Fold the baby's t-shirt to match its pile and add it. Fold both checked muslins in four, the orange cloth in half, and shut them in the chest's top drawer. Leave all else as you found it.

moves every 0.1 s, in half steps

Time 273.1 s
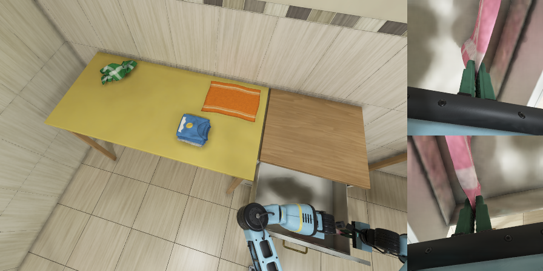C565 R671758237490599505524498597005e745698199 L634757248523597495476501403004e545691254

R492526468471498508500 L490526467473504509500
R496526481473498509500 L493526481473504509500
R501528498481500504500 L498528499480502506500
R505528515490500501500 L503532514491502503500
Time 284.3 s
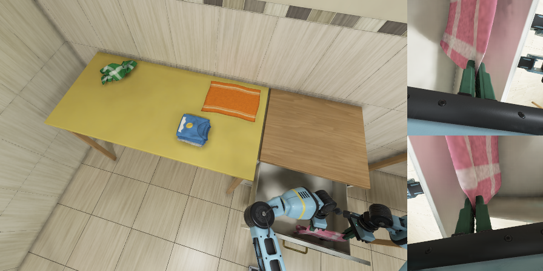C565 R670754234477588458519546587005e738702204 L633754244508586449474453416004e553696256

hold
hold
hold
hold
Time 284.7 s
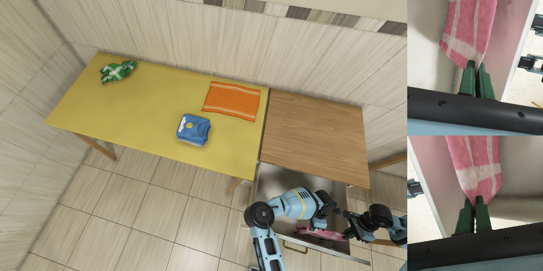C565 R670754234477588458519546587005e738702204 L633754244508586449474453416004e553696256

hold
hold
hold
hold
hold
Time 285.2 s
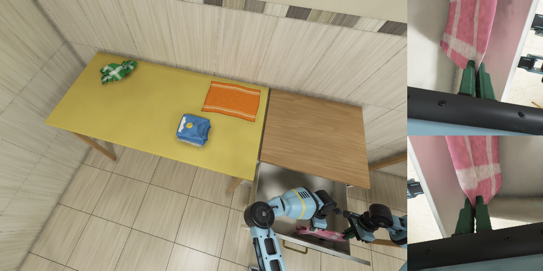C565 R670754234477588458519546587005e738702204 L633754244508586449474453416004e553696256

R507498522510500495500 L505500522512500496500
R514498545524500492500 L513500546524498492500e499480502
R516498553529500492500 L515500555529496492500e499476502
R517498554529500492500 L516500556530496494500e502482501
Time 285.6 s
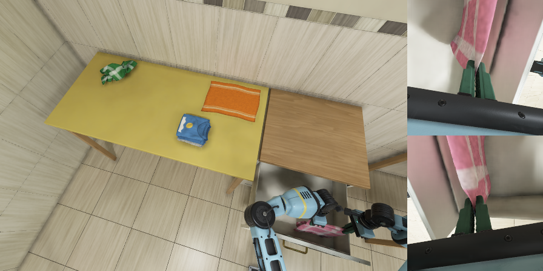C565 R672754241481594471521533592005e738699205 L635754252513592462474466410004e553693256

R517498554530502491500 L516500556529496492500e502484501
R516498556530502491500 L515500557530496491500
R516498556530502491500 L513502556530496491500
R516498556530500491500 L515500557532498492500
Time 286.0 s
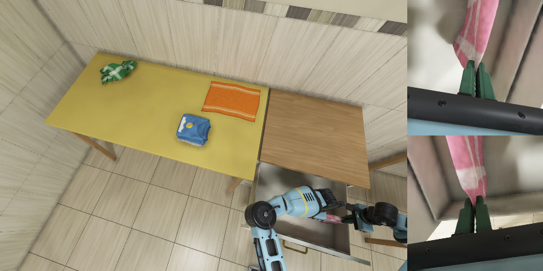C565 R675754254487599492524511597005e738697205 L638754264519597483475488404004e553691256

R517500554530500491500 L516500556530498494500
R517500554530502491500 L516500556530496491500
R517498554530502491500 L515500557530496491500e500490500
R516498556532502492500 L515500557530496491500
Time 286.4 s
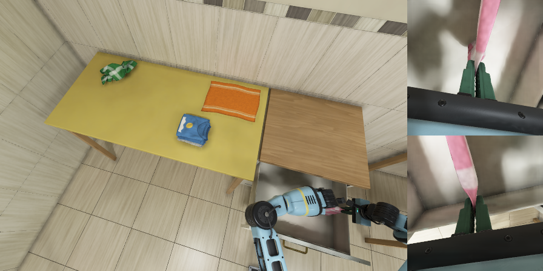C565 R679754266493599514525488596005e738696205 L641754276525597505477511403004e553689256

R516500556532502492500 L516500556530496491500
R516500556530502491500 L516502556530496491500
R516500556530500491500 L515502557532496492500
R516502556532500492500 L515504557532496492500
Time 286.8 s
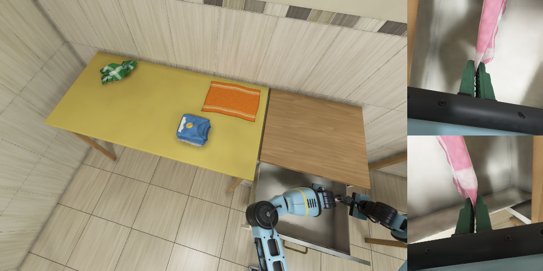C565 R682755278499593535524466591005e738696205 L645754288530591527481533408004e554690256

R517502554532502492500e497502501 L516504556530496491500e506506502
R517504554530502491500 L516504556530496491500e509508501
R515502555530502491500 L515504557530496491500e507514500
R513506546529500492500 L512508551527496491500e507520500
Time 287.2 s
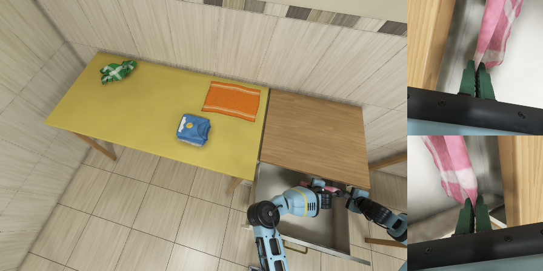C565 R686756290506583555523445581005e736698206 L648755300535581546486553417004e556692257

R505514518517500496500 L505514518e503516499
R498526484502500501500 L496524483503500499500
R492528468494500501500 L490526467496500502500
R490526465493500500500 L488526464493502503500
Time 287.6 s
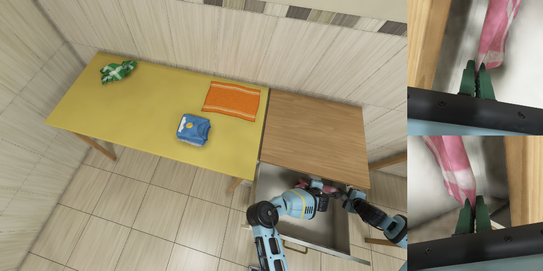C565 R685760289506580559522441578005e737701205 L648759299536579550487558419004e556695256

R491522463492500502500 L488524464492502502500
R490520460491500503500 L489520462491502503500
R491518459489500502500 L488518459491500503500
R489518457489500502500 L487516458489500502500
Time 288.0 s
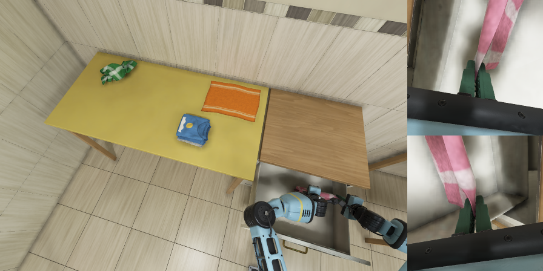C565 R683765281504585553523447582005e739703203 L646764291535583545485552416004e554697256

R488518459489500502500 L487516458488502504500e491498499
R490518460489500502500 L487518461488502504500e496496500
R490522460488500504500 L489520462488502504500
R489524462486500503500 L489524462488502504500
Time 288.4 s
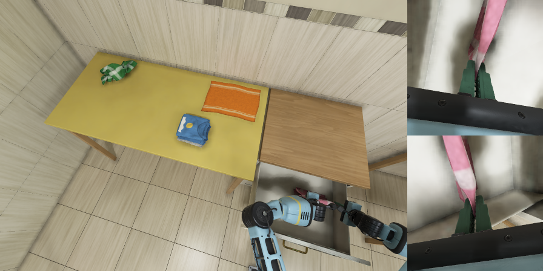C565 R680769272502589546524455586005e740704202 L643768282533587536483543412004e552697256

R491526463486500503500 L489526462488502504500
R491528463486498503500 L488528464485500505500
R491530463485498505500 L490530465485500505500
R491532466485500505500e497506501 L490530467485502505500
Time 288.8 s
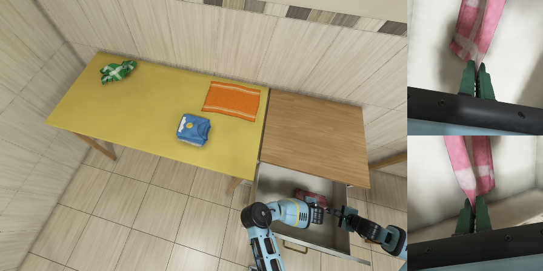C565 R678775264499593536524465591005e740707201 L641774274530591527481534408004e551700255

R492532468486500503500e497508501 L489532469488502504500
R492532471486500503500e496512500 L491532470488502504500
R494536472486500503500 L491534473486502503500
R495536475486500503500 L494534477488502504500
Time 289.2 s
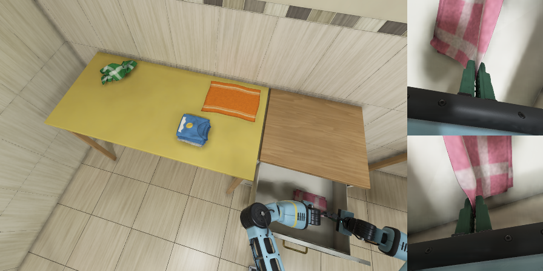C565 R677782257497596527525475594005e740709201 L639782268528594517479524405004e551703255

R493538474486500503500 L494536477488502504500
R495538478488498504500 L494538477488500504500
R495540478488498504500 L493540478488500504500
R496540481488500504500 L493540478488502504500e508514498
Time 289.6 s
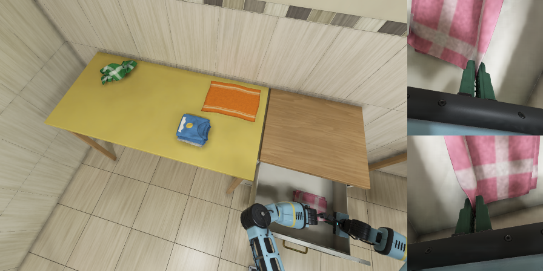C565 R675791252494598517524485596005e739714200 L638790263526596509478515404004e553708254

R496542481488500504500 L493540481488502504500
R496540483489500502500 L495538485489502502500
R497526491493500500500 L497526491492500502500
R499508497
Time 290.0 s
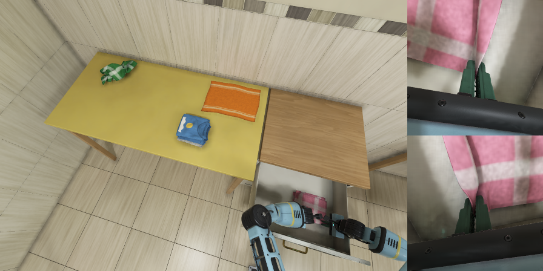C565 R674798249492599510525492597005e737718200 L637798259524597501477507403004e554711253

hold
hold
hold
R500504496499500502511 L499500494500500500512
R498504489499500502527 L498500489500500500528
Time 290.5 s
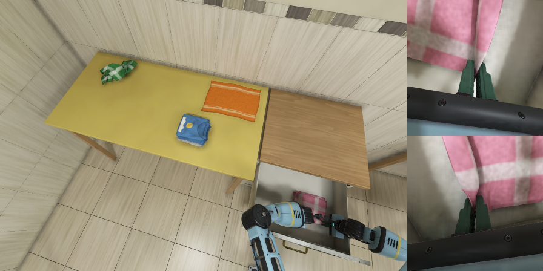C565 R674798248492599510525492597011e737718200 L637798259524597501477507403013e554711253

R496502483 L495500485
R496500483500500500520 L495500482500500500518
R494502484 L496502483
R494502487 L498502484
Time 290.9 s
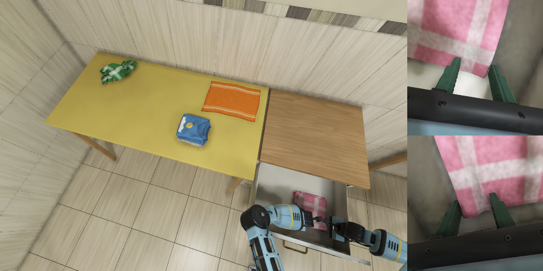C565 R673799245491599510525493597046e738719199 L636798255524597501477507403046e553712253

R498500492
R499496497 L499496497
R500478500 L499478502
R500458500 L499460502
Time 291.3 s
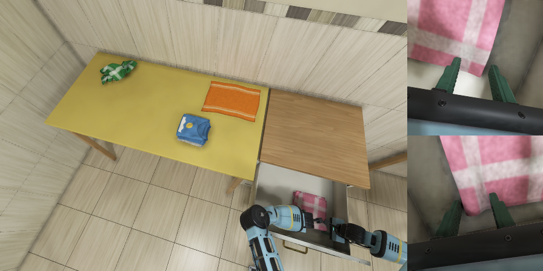C565 R673797244491599510525493597046e739718198 L636796254524597501477507403046e552711253

R500450500 L500450500e493468507
R500450500e507468507 L500450500e495466508
R500452500 L500452500
R499454502 L500454500
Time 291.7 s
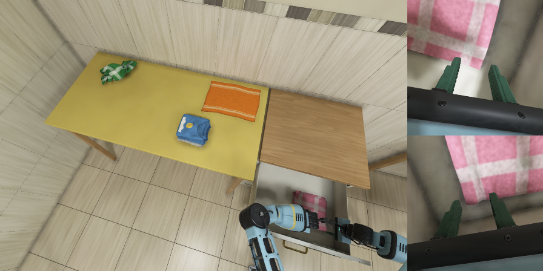C565 R673786244491599510525493597046e741712199 L636785254524597501477507403046e550704254

R500472500 L500470500
hold
R502500501
hold
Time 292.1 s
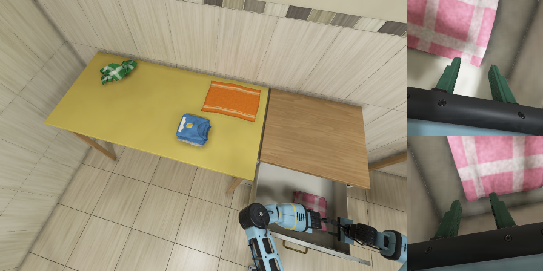C565 R673782244491599510525493597046e741710199 L635781254524597501477507403046e550703254

hold
hold
R500484500 L498454503501500503497
R501466503499500497500 L497406505502500504495
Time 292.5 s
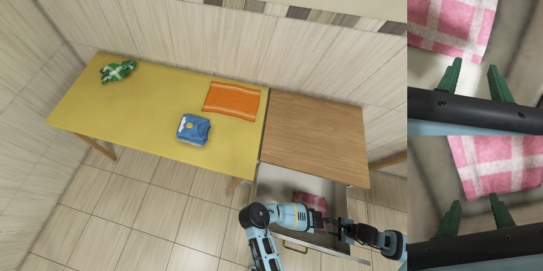C565 R673780244492599510525493597046e742709199 L635774255523597501477507403041e549701255

R501458503 L498388506504500505500e497432505
R499462502498500499497 L497398508503500507500e498434503
R501462503 L498404511501500506500e500442500
R502462501 L498408511501500506496e501448498
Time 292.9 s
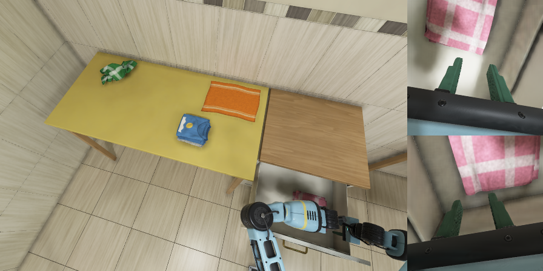C565 R673771244493599509525493597043e742705200 L635752256519598503477508403036e548687255

R502460501 L499418509501500506500e504450498
R500462500498498499500 L501426510501498506500e508460498
R500462500 L503434514502486504500e508464498
R500462500 L504442517501476503500
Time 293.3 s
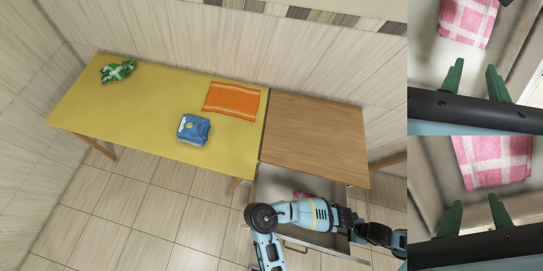C565 R673763244493599508524493597043e743700201 L635736259516599506484508402037e549678255

R501460503500500500497 L504444519501470503500
R502462501 L506448520501468503497
R502462501498500499500 L508450524501468503500
R502462501 L509452527499468502500
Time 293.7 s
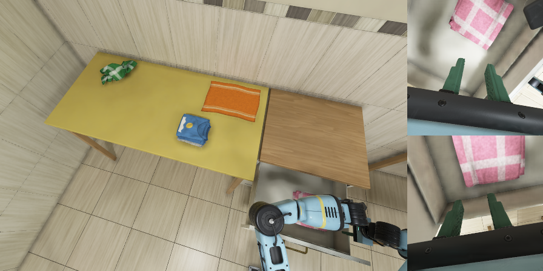C565 R674754245494599508524494597040e743696201 L636724263512599509507508401034e552671254

R500464500 L508456529499468502500
R501462498 L508458529501466503500e518470495
R500462500498500499497 L507462526501466503500e520468494
R502462501 L507466526501468503497
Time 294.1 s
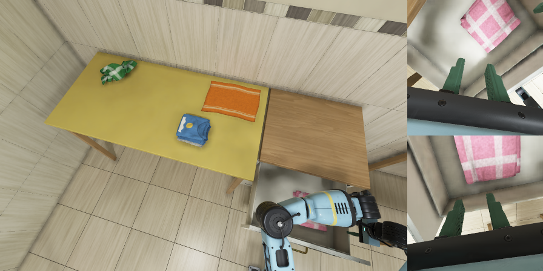C565 R674746244494600507523494597037e743692201 L638715269508599511532508406033e556665253

R502464501 L506470523502468501500
R501464498 L504474519502468501500
R501462498498502499500 L502476516500468500500
R503462499497506498500 L502480511499468502500
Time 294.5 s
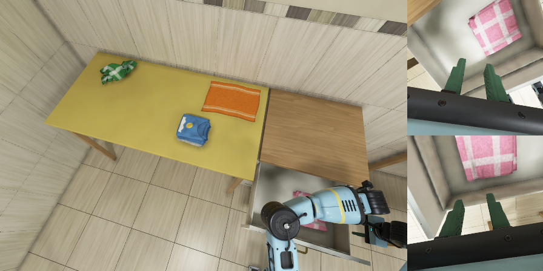C565 R674738244495600506525495597037e743687201 L639710273505599513554508417031e560662252

R504460498497508498497 L502484508500468500500
R507458497498508499500e498470499 L501486506499468497500
R508460495498506499500 L501486503499468494500e502484494
R510460495497506498500 L501486503499468494500
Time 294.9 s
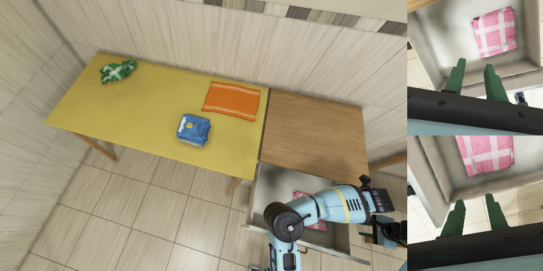C565 R676729243496600505530496595034e743682201 L639706274504599513573506432031e561659251

R512460493497508498500 L502486504499468497500
R512460493497508498500 L502486504499468497500
R513460494497508498500 L500488504498468496500
R512462493498508499497 L500488504499466494500
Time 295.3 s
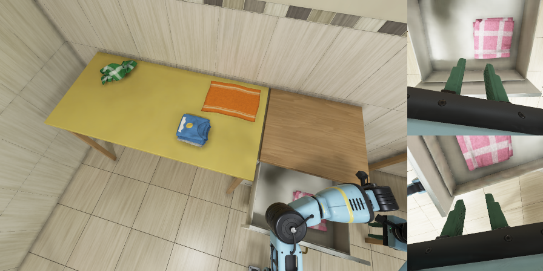C565 R678720242498600503535498594034e743677200 L639704275504599513588503452031e562657251

R512464493498508499500 L500488504500468496500
R514464493497506498500 L501488503499468497500
R514466493497506498500 L501490503498468496500
R513470492497508498500 L501490503498468496500e503488495
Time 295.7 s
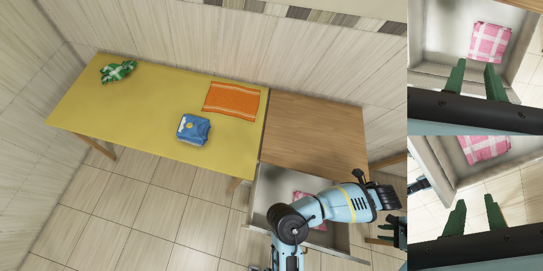C565 R681712240499600501540499592031e744673198 L639701276504599513597500476031e563656250

R510474492498510499500 L501490503498468496500e502486494
R510474492498510499500 L501492503500468496500
R510476492498510499500 L499492502500468496500
R510478492500512500500 L499492502498468496500
